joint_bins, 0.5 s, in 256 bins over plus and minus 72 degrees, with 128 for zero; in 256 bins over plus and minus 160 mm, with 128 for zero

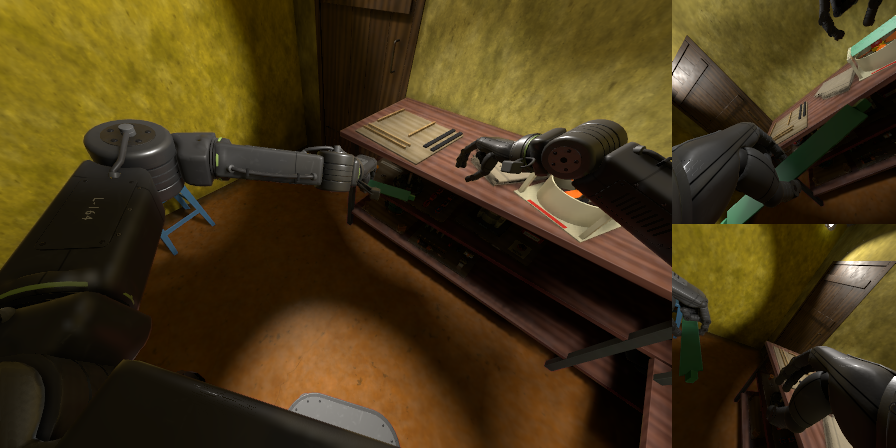R joints 77 50 -68 95 71 -48 23, 633 -159 1090, 22 26 -94, 86 41 31, 25, tips 13 20 104, 20 58 105, 6 58 105, -9 34 55, -18 33 50. L joints 94 35 -105 103 32 -51 82, 620 56 1018, 33 -11 -94, -91 23 -34, 12, tips 13 -22 104, 13 -58 105, 6 -37 57, -9 -35 50, -18 -34 45. Torso joints 746. Base. Head 14 49. Camera 130 19 1413, 64 16 -75, 25 -97 0

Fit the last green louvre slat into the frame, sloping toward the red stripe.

128 127 128 125 130 129 125 81 128 128 128 128 128 128 128 128 128 128 128 128 128 128 128 128 127 128 126 129 129 127 0 128 128 128 128 127 129 128 128 129 128 128 129 128 128 128 128 157 118 122 128 128
